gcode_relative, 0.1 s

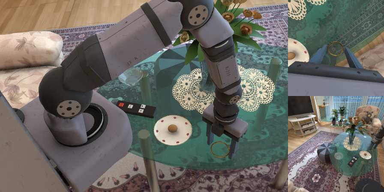R 406 -181 532, 1 0 -100, -2 -100 0, 74. Camera -82 -432 1355, 43 55 -72, 69 -71 -12

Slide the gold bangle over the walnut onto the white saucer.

G91 G1 X0.0 Y0.0 Z0.0 A0.0 B0.0 C0.0 S70.9
